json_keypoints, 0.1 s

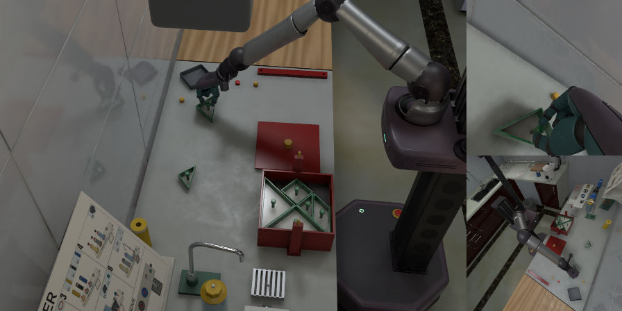R 722 -185 40, 0 0 -100, 99 -13 0, 5, tips 15 32 124, 16 61 126, 6 43 74, -10 40 66, -21 40 60. Base. Camera 483 1166 1363, 7 -64 -76, -99 -11 0
{"arm": {"points": [722.0, -185.0, 160.1, 709.4, -183.2, 40.2, 734.0, -186.5, 40.1], "thumb": [15.4, 32.4, 124.5], "index": [16.1, 60.9, 126.0], "middle": [6.4, 43.5, 74.1], "ring": [-9.7, 40.4, 66.3], "little": [-21.1, 39.5, 59.7]}, "base": [0.0, 0.0, 0.000]}

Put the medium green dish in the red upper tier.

{"arm": {"points": [722.0, -185.2, 157.1, 711.8, -183.9, 37.2, 731.6, -186.6, 37.1], "thumb": [15.4, 37.4, 124.5], "index": [16.1, 57.9, 126.0], "middle": [6.3, 43.5, 74.2], "ring": [-9.7, 40.5, 66.4], "little": [-20.8, 39.5, 59.7]}, "base": [0.0, 0.2, 0.000]}
